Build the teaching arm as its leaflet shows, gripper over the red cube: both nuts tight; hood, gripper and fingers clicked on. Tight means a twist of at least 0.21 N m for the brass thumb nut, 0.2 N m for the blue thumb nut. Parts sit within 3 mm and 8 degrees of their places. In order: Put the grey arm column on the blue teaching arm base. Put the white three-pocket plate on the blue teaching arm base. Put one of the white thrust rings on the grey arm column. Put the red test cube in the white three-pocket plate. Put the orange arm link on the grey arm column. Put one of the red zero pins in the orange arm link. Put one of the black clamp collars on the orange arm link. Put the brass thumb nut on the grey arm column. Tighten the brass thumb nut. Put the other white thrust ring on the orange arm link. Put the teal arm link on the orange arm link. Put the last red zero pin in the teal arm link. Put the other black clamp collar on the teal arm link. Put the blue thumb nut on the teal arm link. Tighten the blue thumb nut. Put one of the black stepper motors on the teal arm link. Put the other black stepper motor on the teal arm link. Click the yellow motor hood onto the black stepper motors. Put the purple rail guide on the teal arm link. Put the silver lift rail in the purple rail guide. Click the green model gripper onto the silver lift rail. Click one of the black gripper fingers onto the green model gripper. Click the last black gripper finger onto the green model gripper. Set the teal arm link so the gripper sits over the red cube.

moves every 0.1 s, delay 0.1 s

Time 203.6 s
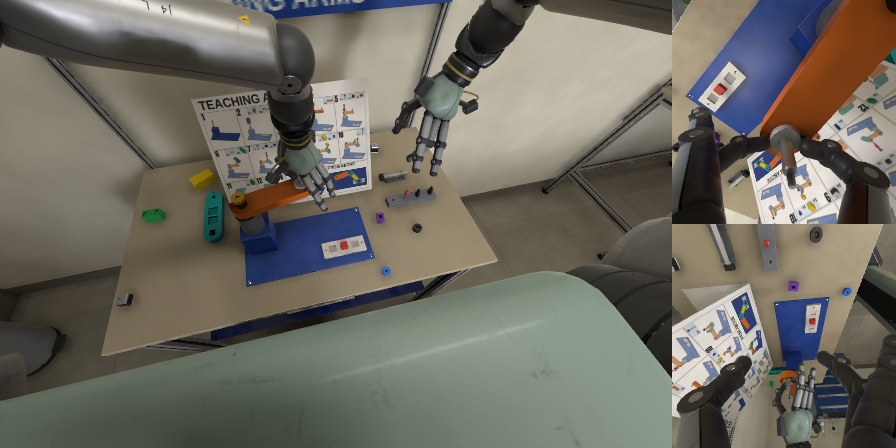C560 R539595360460591491523500403075t500453645i523603629m500546647r477600632e616521308 L479616346494599508418490557030t500525628i523414642m500478631r477422645e427513301

Lt500503500i500487491r500486492
Lt500501500r500487492
Li500494495m500498500r500489492
Lr500490493
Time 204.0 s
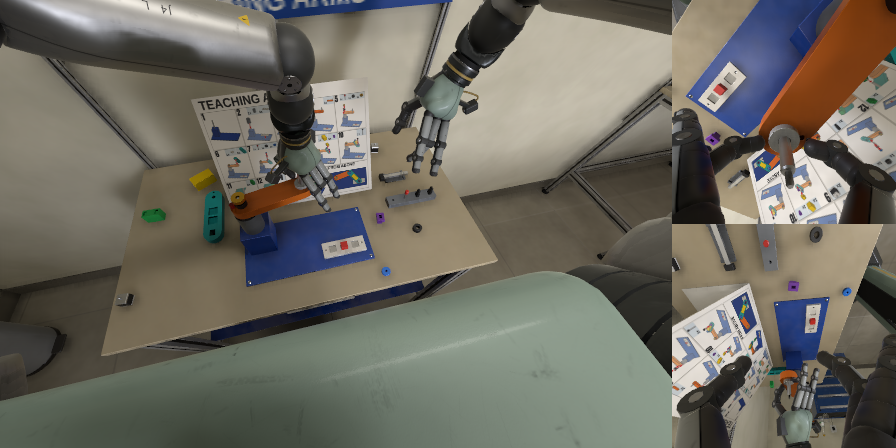C560 R539595360460591491523500403075t500453645i523603629m500546647r477600632e616521308 L479616346494599508418490557040t500530628i523403634m500473631r477408637e427513301

Li500496497r500493494
Li500496496r500496496
Lr500498498
hold
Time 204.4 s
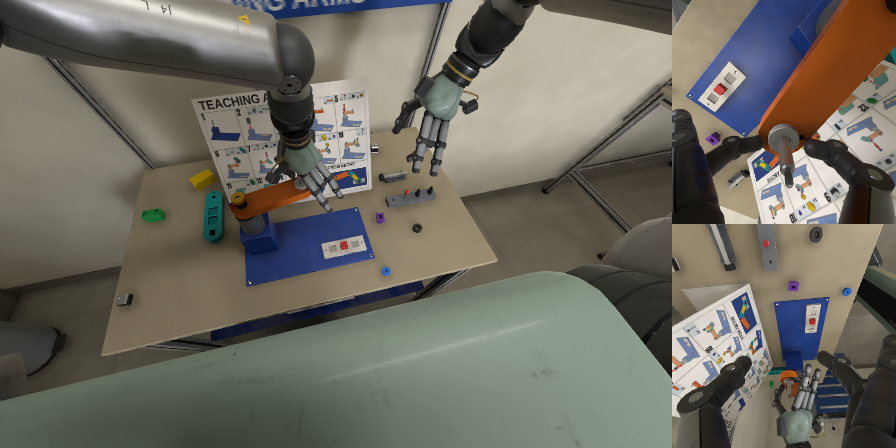C560 R539595360460591491523500403075t500453645i523603629m500546647r477600632e616521308 L479616346494599508418490557041t500530629i523400632m500471630r477399630e427513301

hold
Lm500500501
L499496498
L500493498
L500488498m500501500
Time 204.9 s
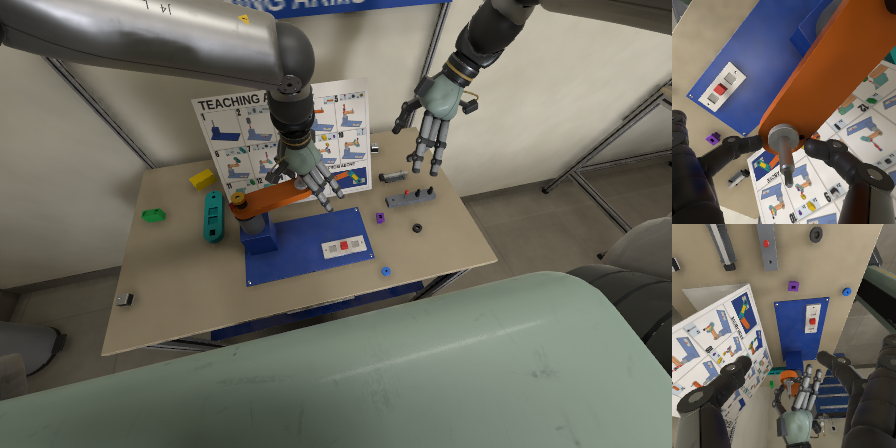C560 R539595360460591491523500403075t500453645i523603629m500546647r477600632e616521308 L479615346494599508418490557041t500530629i523398629m500471631r477397629e427513301

L500484497
L500485497
L500489498
L500494499e504495498
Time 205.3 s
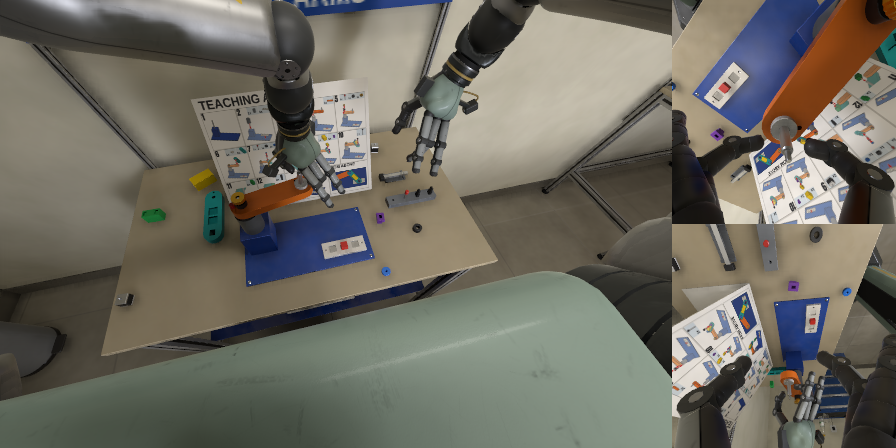C560 R539595360460591491523500403075t500453645i523603629m500546647r477600632e616521308 L479610346494599508418490557041t500530629i523398629m500472631r477397629e426510299

hold
L499499498
hold
hold
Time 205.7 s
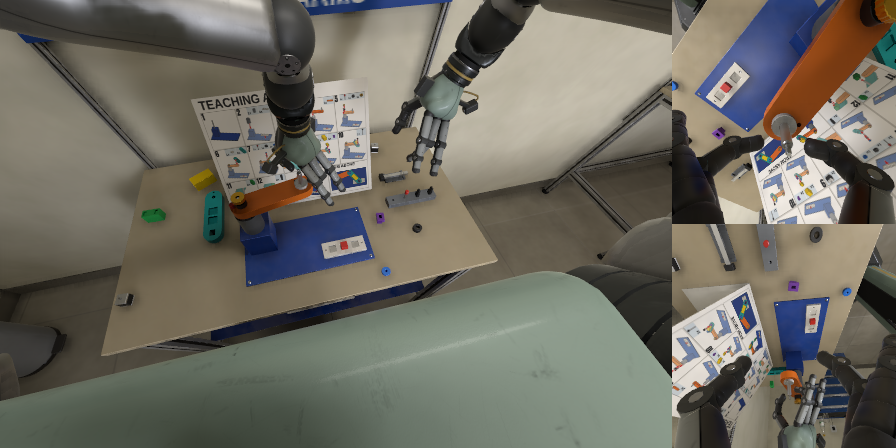C560 R539595360460591491523500403075t500453645i523603629m500546647r477600632e616521308 L479608346494599508418490557040t500530629i523398629m500472631r477397629e427508298

Lt500503504i500502502m500496503r500503502
Lt500515513i500510508m500484512r500511508
Lt500532517i500520514m500467516r500520514
Lt500540512i500525515m500465512r500524515
Lt500530506i500520511m500471504r500519511
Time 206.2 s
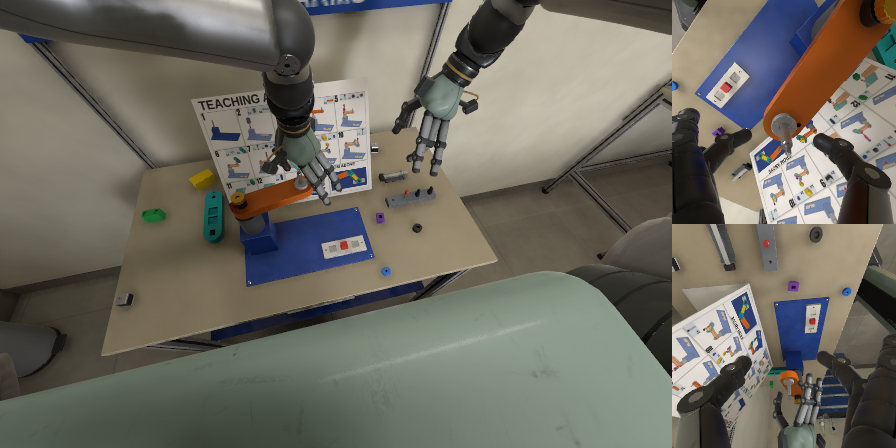C560 R539595360460591491523500403075t500453645i523603629m500546647r477600632e616521308 L479608346494599508418490557083t500549644i523410639m500449646r477410638e427508298

Lt500519500
Lt500508498i500505502m500492499
Lt500503499
L499499499t500500499i500502500m500501500r500502500
L496496499t500497500i500504500m500506500r500505500
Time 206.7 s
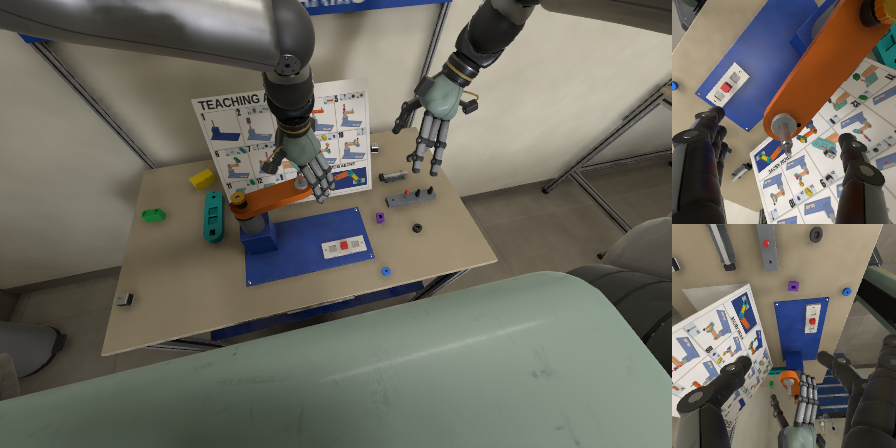C560 R539595360460591491523500403075t500453645i523603629m500546647r477600632e616521308 L479608346494599508418490557126t500575645i523426647m500426646r477425647e427508298

L492492498500499500500t500493500i500507500m500509500r500508500
L486485498500497499500t500491500i500510500m500510500r500510500
L480480498500496499500t500490500i500511500m500510500r500511500
L471476497500495499500t500491500i500511500m500511500r500511500
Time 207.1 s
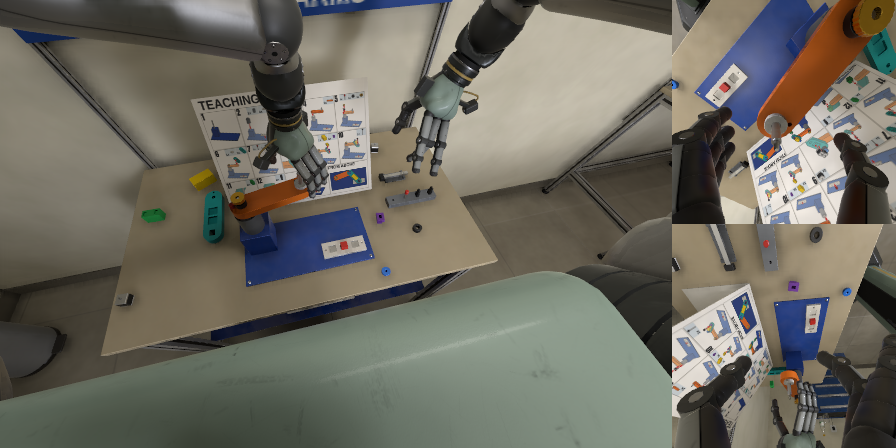C560 R539595360460591491523500403075t500453645i523603629m500546647r477600632e616521308 L475604346494600508416491554113t500567646i523436647m500436647r477436647e424506297

L463475497499493499500t500493500i500511500m500511500r500511500
L455478497499491499500t500494500i500511500m500512500r500511500
L449484497499489499500t500494499i500511500m500510500r500511500e468495482
L445490497499488499500t500493499i500504500m500505500r500504500e467498481
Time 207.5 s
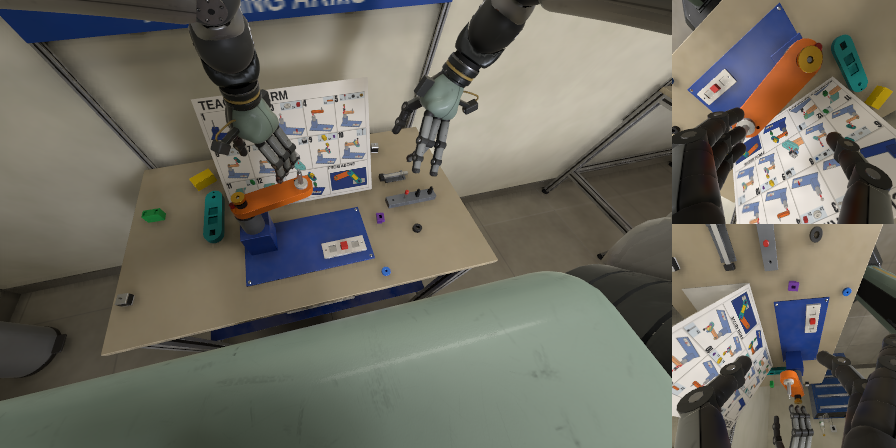C560 R539595360460591491523500403075t500453645i523603629m500546647r477600632e616521308 L458594345495600507411493544091t500559646i523449647m500450647r477449647e412502290

L445495497499488498500t500492499i500504500m500504500r500504500e468502482
L445502497500488499500t500491500i500503500m500502500r500503500e469506484
L446509497500487499500t500500501i500502500m500503500r500502500e472510487
L450519497499487499500t500501500i500500499m500501500r500500499
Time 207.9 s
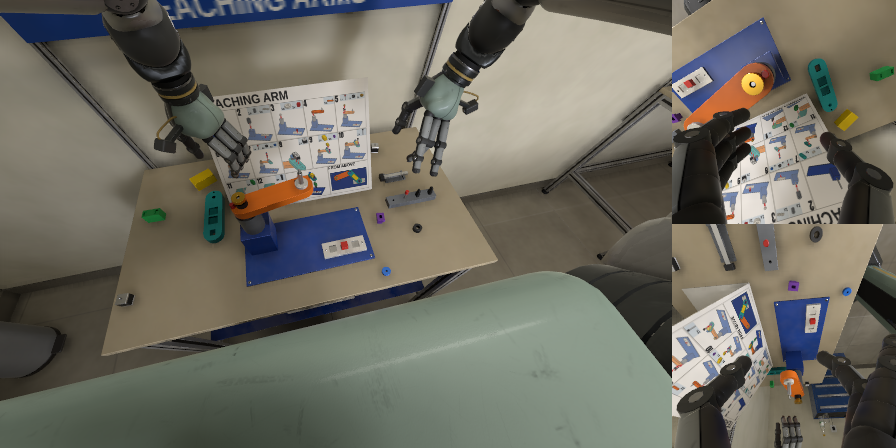C560 R539595360460591491523500403075t500453645i523603629m500546647r477600632e616521308 L434594344497600505404495527079t500551645i523454647m500454647r477454647e397503281

L455529497499487499500t500499500i500501500r500501500
L462538498499487499500i500499500r500500499
L469545498499487499500t500495500i500502500m500502500r500502500
L477548498500487499500t500498500i500501500m500499500r500501500
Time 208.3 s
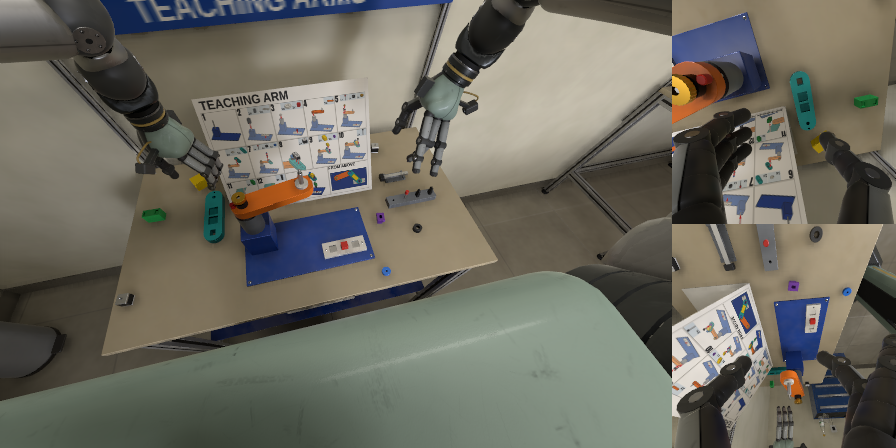C560 R539595360460591491523500403075t500453645i523603629m500546647r477600632e617521308 L416608343498600503400498507078t500550645i523454647m500455647r477455646e386511277

L481550498500488499500i500500499m500500499
L484551498499489499500t500498499i500499500m500499500r500499500e491537508
L486549498500490500500i500499500
L488545498500491500500i500500501e495533506
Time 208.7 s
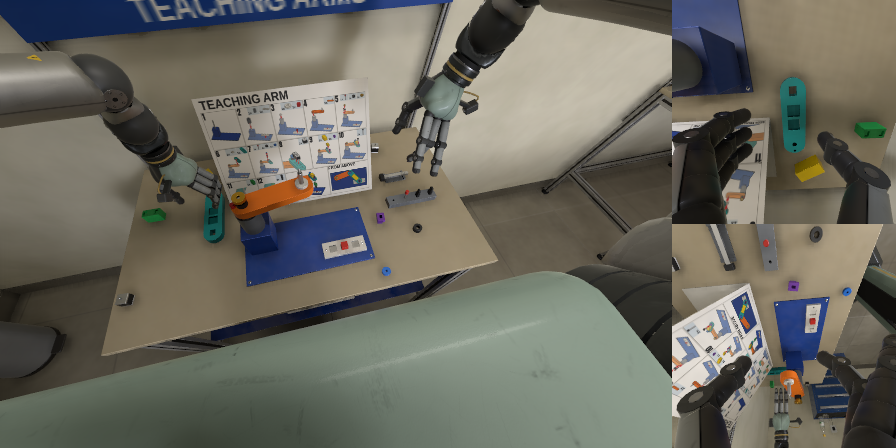C560 R539595360461591491523500403075t500453645i523603629m500546647r477600632e617521308 L408630343499600501401499489075t500548645i523454646m500455646r477455646e381526280

L489539498500492500500t500499500i500501500e496533505
L491532499500494500500
L493526499500496499500
L495518499
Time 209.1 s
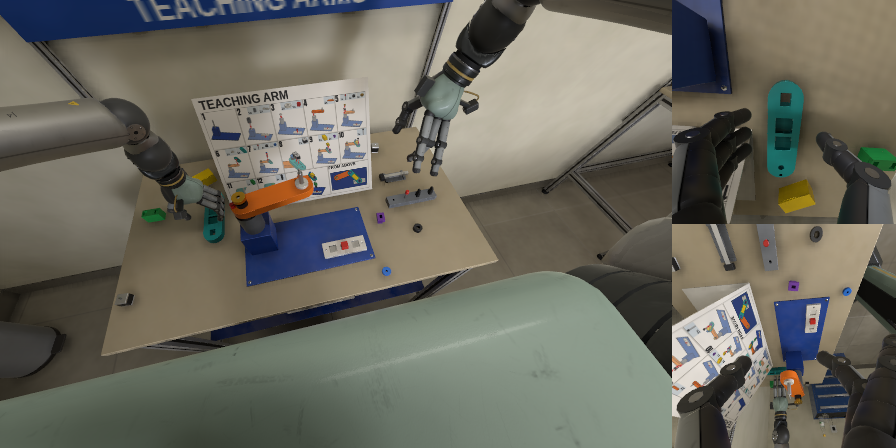C560 R539595360461591491523500403075t500453645i523603629m500546647r477600632e617521308 L404647343500600500402500478074t500547645i523455647m500455647r477455646e379539282

L497513498500498500500
L498506498
hold
L500499499
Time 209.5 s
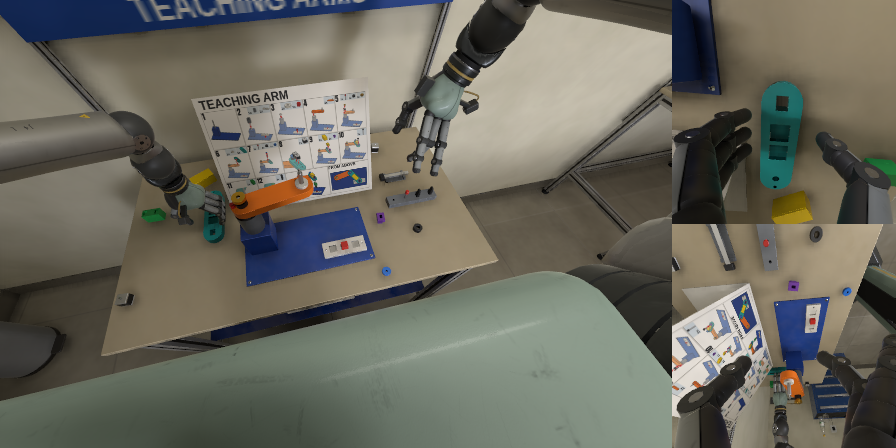C560 R539595360461591491523500403075t500453645i523603629m500546647r477600632e617521307 L402652343500600500403500476074t500547645i523455647m500455647r477455646e379543282

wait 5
L501499499
hold
hold
hold
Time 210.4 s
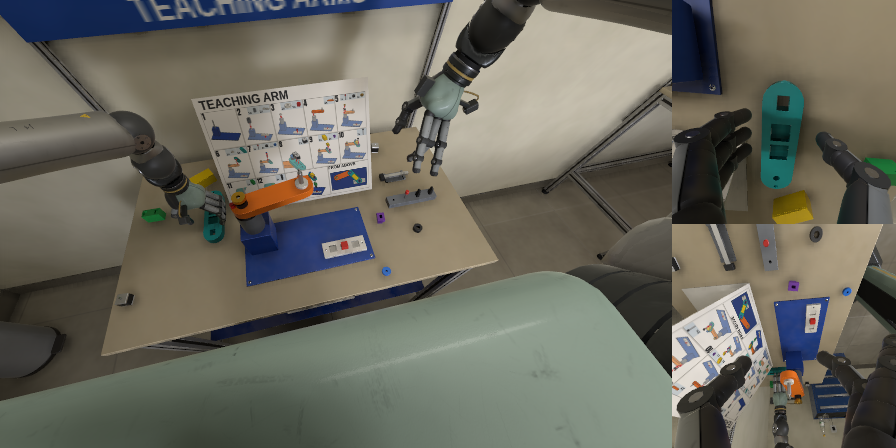C560 R539595360461591491523500403075t500453645i523603629m500546647r477600632e617521308 L402652343500600500403500476074t500547645i523455646m500455647r477455646e379543282

L501503500
L502508501
L502513502501501500500
L502517502
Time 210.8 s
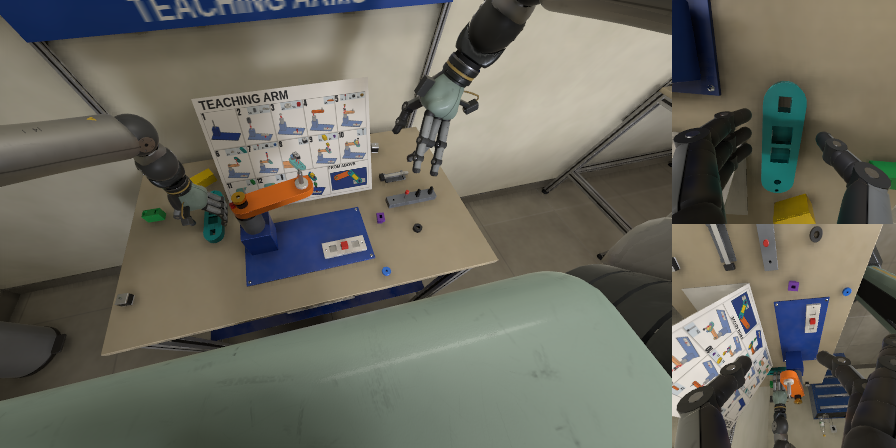C560 R539595360461591491523500403075t500453645i523603629m500546647r477600632e617521308 L403654343500600500403500476074t500547645i523455646m500455647r477455646e380544283

L501517500
L500513499
L500509499
L500507499
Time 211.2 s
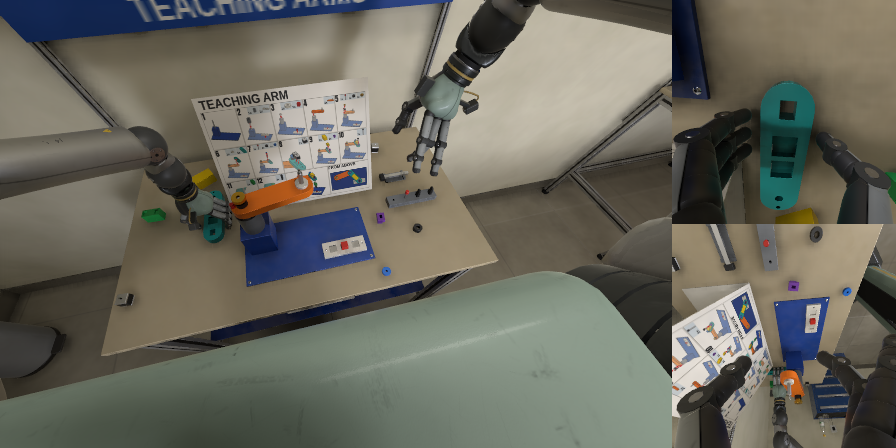C560 R539595360461591491523500403075t500453645i523603629m500546647r477600632e617521307 L403661344500600500403500477074t500547645i523455646m500455647r477455646e381548285

hold
hold
Lt500498500i500502500m500502500r500502500
L500499499t500495500i500505500m500505500r500505500
Li500505500
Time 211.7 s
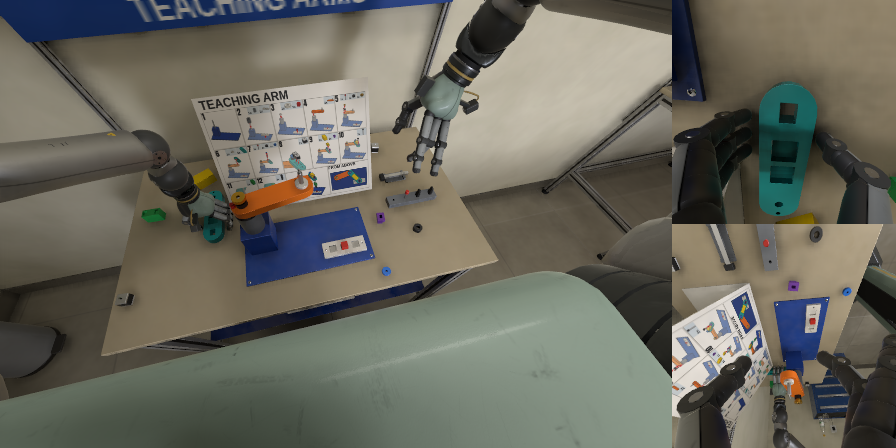C560 R539595360461591491523500403075t500453645i523603629m500546647r477600632e617521308 L404663344500600501403500477073t500546645i523456646m500455647r477455646e381549285

Lt500495500i500505500m500505500r500505500
Lt500495500i500505500m500505500r500505500
Lt500495500i500505500m500505500r500505500
Lt500495500i500505500m500505500r500505500
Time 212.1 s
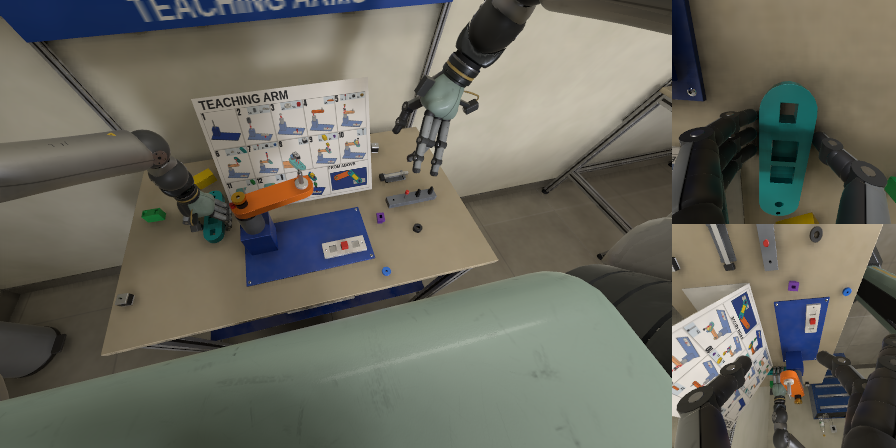C560 R539595360461591491523500403075t500453645i523603629m500546647r477600632e617521308 L404663344500600501403500477062t500541645i523462647m500461647r477461646e381549285

Lt500495500i500505500m500505500r500505500
Lt500495500i500505500m500505500r500505500
Lt500500501i500505500m500505500r500505500
Lt500499500i500501500m500501500r500500501
Lt500489498i500504499m500504499r500504499
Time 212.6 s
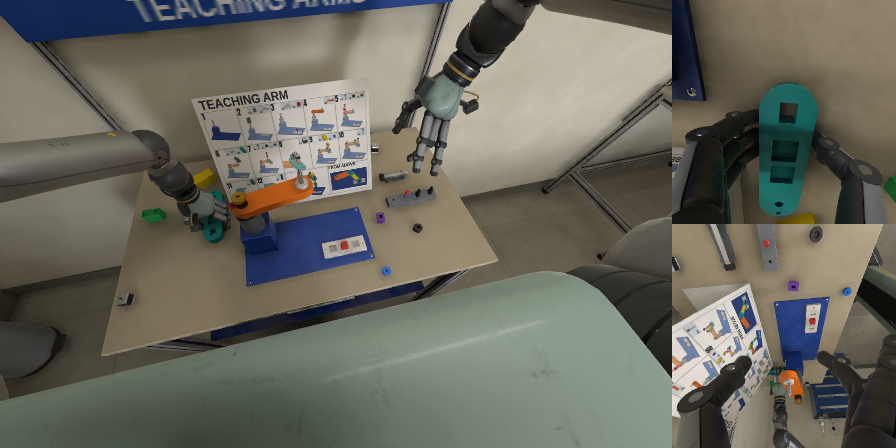C560 R539595360461591491523500403075t500453645i523603629m500546647r477600632e617521308 L404663344500600501403500477054t500538645i523467647m500467647r477467647e381549285

Lt500477494i500509498m500509498r500509498
Lt500470491i500513497m500513497r500514497
Lt500472492i500514497m500514497
L500496498t500472492i500516497m500515497r500515497
L500493496
L499493488e495492495
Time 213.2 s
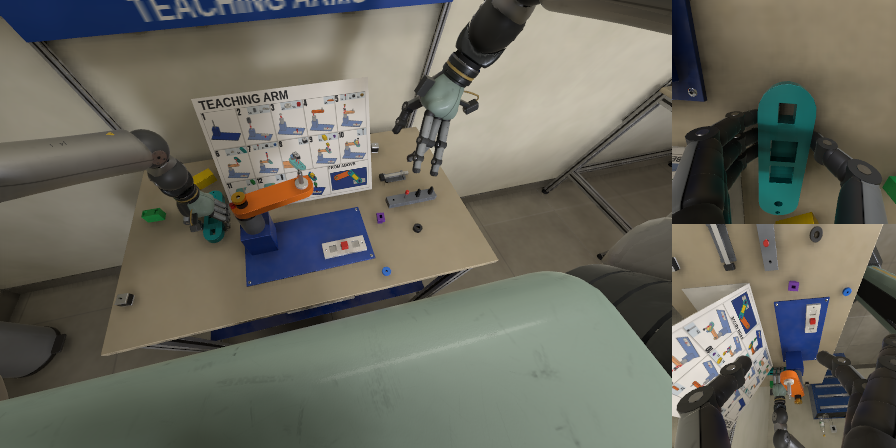C560 R539595360461591491523500403075t500453645i523603629m500546647r477600632e617521307 L404662344500600501403500477050t500535645i523467646m500467646r477467646e381549285

L497495478
L496496472
L496498470
L496500473
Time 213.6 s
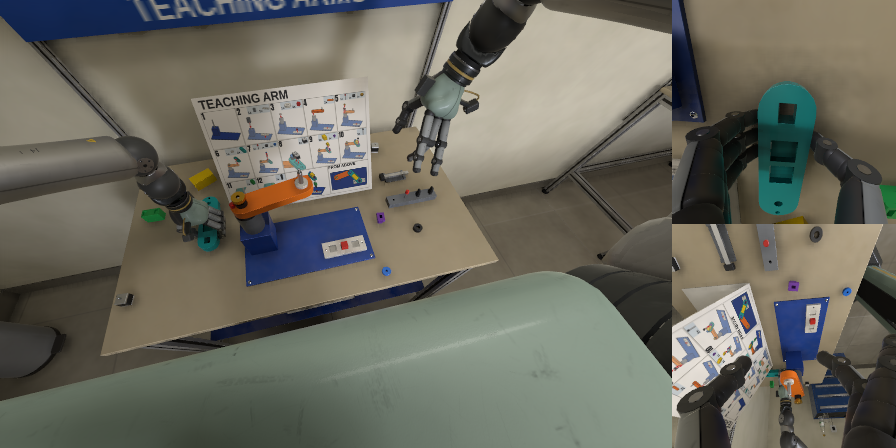C560 R539595360460591491523500403075t500453645i523603629m500546647r477600632e617521307 L402660334500600501403500477050t500535645i523467646m500467646r477467646e376546279

L497501478
L499504487
L500505495
L500504498
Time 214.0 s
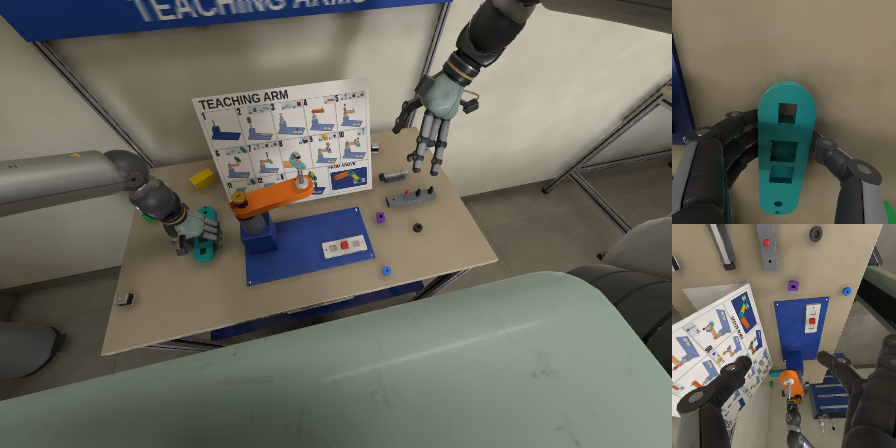C560 R539595360461591491523500403075t500453645i523603629m500546647r477600632e617521308 L402662327500600501403500477050t500535645i523467646m500467646r477467646e372547273

hold
hold
hold
Lt500479495i500512498m500512498r500512498e501504501
Lt500493499i500504500m500504500r500504500
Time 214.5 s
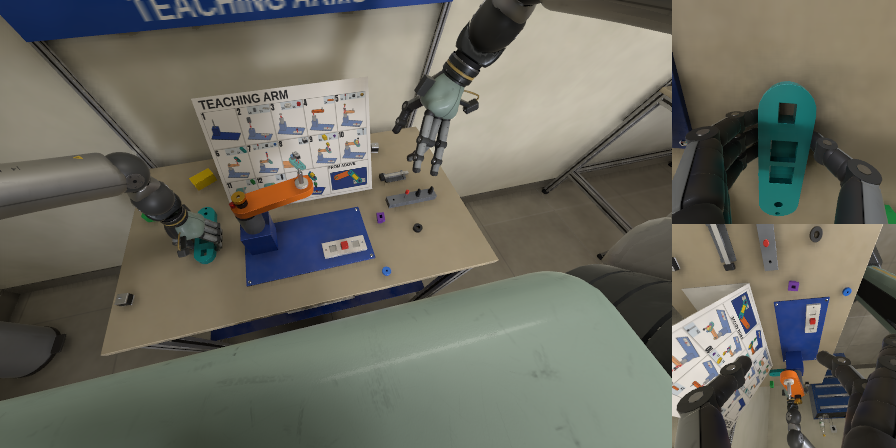C560 R539595360461591491523500403075t500453645i523603629m500546647r477600632e617521308 L401663327500600501403500477050t500535645i523467646m500467646r477467646e371547273

Lt500501500i500499500m500499500r500499500e499507499
hold
Li500499500m500499500r500499500
Lt500501500i500499500m500499500r500499500
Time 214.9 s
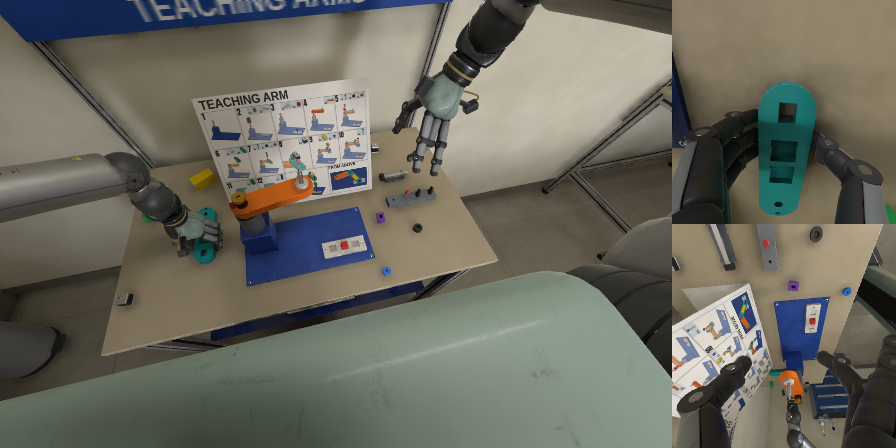C560 R539595360461591491523500403075t500453645i523603629m500546647r477600632e617521308 L401663327500600501403500477054t500537645i523466647m500466647r477466647e371549272

Lt500502500i500497500m500497500r500497500
Lt500507500i500493500m500493500r500493500
Lt500510500i500490500m500491500r500491500
Lt500508500i500492500m500492500r500492500
hold
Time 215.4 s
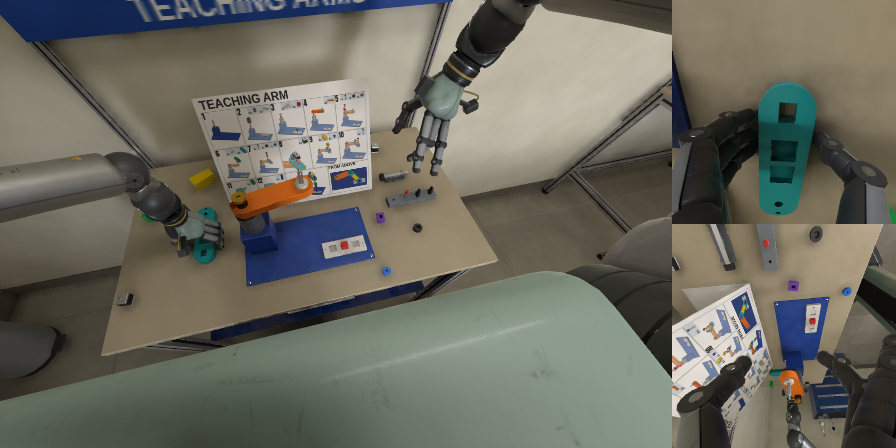C560 R539595360461591491523500403075t500453645i523603629m500546647r477600632e617521308 L401663327500600501403500477068t500544645i523458647m500458647r477458647e371549272

Lt500502500
hold
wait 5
L500499499e500504501
L500496499e499504500
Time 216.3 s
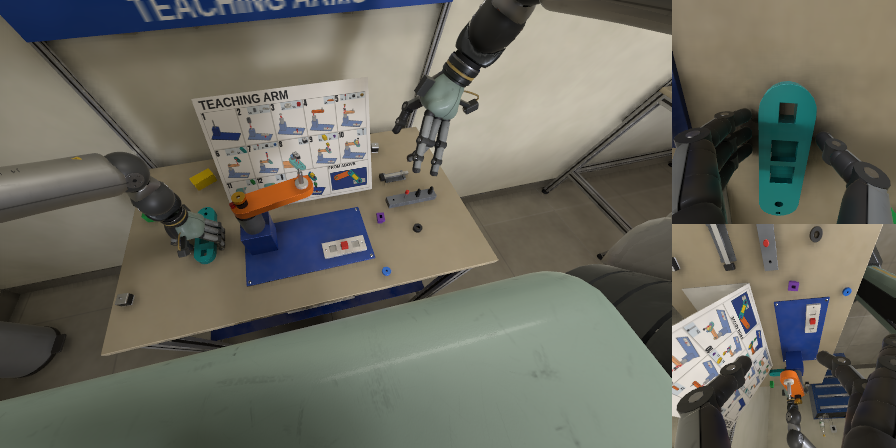C560 R539595360461591491523500403075t500453645i523603629m500546647r477600632e617521308 L401663327500600501403500477074t500547645i523455647m500455647r477455647e371549272

L499492499
L500486500
L500483502
L497484512
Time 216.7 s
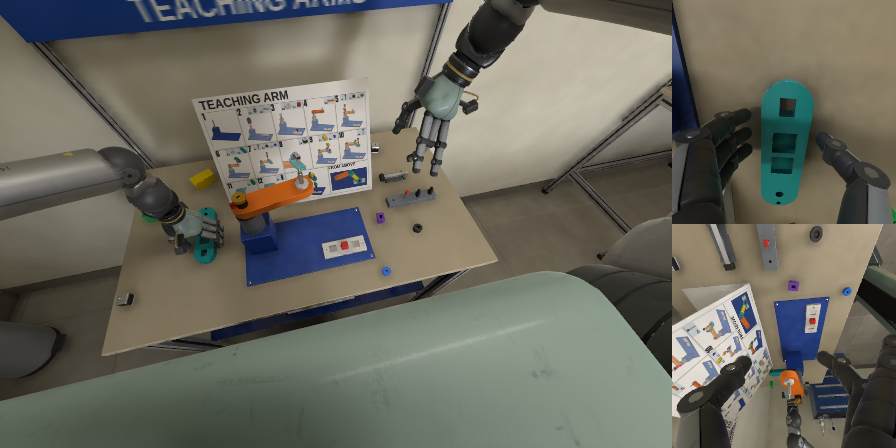C560 R539595360461591491523500403075t500453645i523603629m500546647r477600632e617521308 L402659327500600501403500477074t500547645i523455647m500455647r477455647e370549271

L494486523
L493489529
L493492530
L494494526
